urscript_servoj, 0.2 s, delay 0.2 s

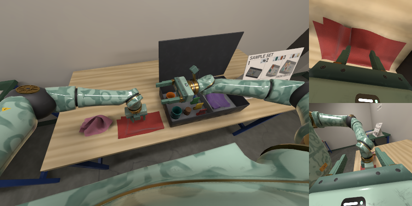R joints 62 64 -85 110 -16 50 -129, 393 -114 270, 2 100 -1, 100 -2 -1, 85. L joints 82 9 -113 86 -124 76 60, 413 10 38, 0 0 -100, -2 -100 0, 57. Torso joints 379. Base. Head -14 55. Camera 122 -17 605, 56 -14 -82, -24 -97 0
servoj([1.0840, 1.1129, -1.4858, 1.9196, -0.2766, 0.8641, -2.2548]) # right
rq_move(58) # right
servoj([1.4319, 0.1496, -1.9799, 1.5025, -2.1600, 1.3250, 1.0528]) # left
rq_move(123) # left
set_torso([0.379])
set_base([0.000, 0.000, 0.0000])
set_head([-0.2418, 0.9607])

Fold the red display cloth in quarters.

servoj([1.0826, 1.1122, -1.4850, 1.9192, -0.2749, 0.8645, -2.2561]) # right
servoj([1.4211, 0.1445, -1.9823, 1.4899, -2.1649, 1.3178, 1.0563]) # left
set_base([0.000, 0.000, -0.0001])
